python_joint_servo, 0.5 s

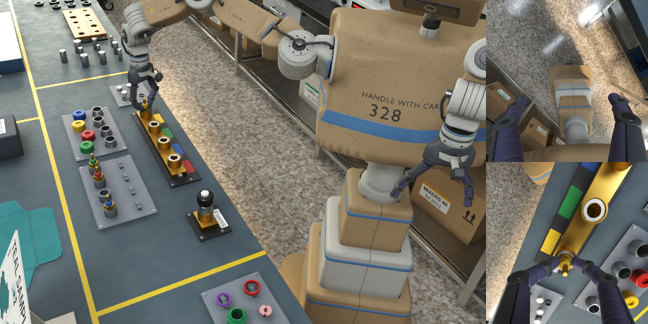R joints 55 126 -114 63 -46 41 68, -134 -745 62, 0 0 -100, 88 -48 0, 15, tips 0 -19 145, 0 13 146. L joints 121 -2 -89 105 -81 29 -71, 282 31 193, 0 0 -100, 0 -100 0, 126, tips 0 75 146, 0 -74 147. Torso joints 502. Base. Camera 1032 -276 828, -77 -10 -63, -16 99 4
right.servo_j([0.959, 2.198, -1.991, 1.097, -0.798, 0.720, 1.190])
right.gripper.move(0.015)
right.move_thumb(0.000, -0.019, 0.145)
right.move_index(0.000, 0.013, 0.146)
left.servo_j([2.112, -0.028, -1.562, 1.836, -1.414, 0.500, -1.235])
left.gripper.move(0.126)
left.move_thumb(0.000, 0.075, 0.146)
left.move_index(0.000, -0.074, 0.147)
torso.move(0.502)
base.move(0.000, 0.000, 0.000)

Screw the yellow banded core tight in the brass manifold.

right.servo_j([0.973, 2.191, -1.983, 1.076, -0.831, 0.720, 1.251])
right.gripper.move(0.001)
right.move_thumb(0.000, 0.008, 0.131)
right.move_index(0.000, -0.026, 0.120)
